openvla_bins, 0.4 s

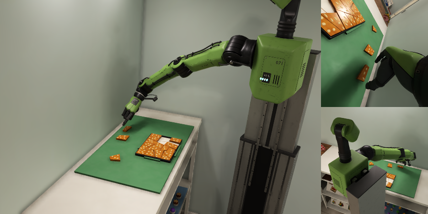R -185 78 1723, -44 80 41, -30 30 -91, 51, tips 15 2 124, 15 91 126, 6 43 75, -10 40 66. Base. Camera 1618, 7 -93 -36

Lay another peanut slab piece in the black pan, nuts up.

127 143 134 133 128 142 133 128 129 128 128 127 128 128 128 128 128 128 128 128 128 128
